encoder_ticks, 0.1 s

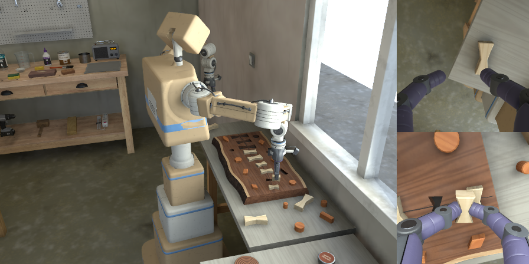R joints 97 59 -114 113 -72 -4 -99, 328 -378 93, 0 -1 -100, -46 -89 1, 3, tips 0 -8 144, 0 12 146. L joints 120 66 -123 124 -79 6 -105, 299 399 166, 0 0 -100, 34 -94 0, 40, tips 0 29 146, 0 -28 147. Torso joints 598. Base. Camera -384 -1566 996, 26 85 -45, 95 -31 -4
3157,2714,752,3338,1225,2001,919,3,0,-8,144,0,12,146,3413,2797,647,3459,1154,2121,858,40,0,29,146,0,-28,147,598,0,0,2048

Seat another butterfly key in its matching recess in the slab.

3140,2670,764,3364,1228,1995,960,0,0,25,120,0,-37,105,3413,2798,647,3459,1154,2121,858,40,0,28,146,0,-28,147,598,0,0,2048
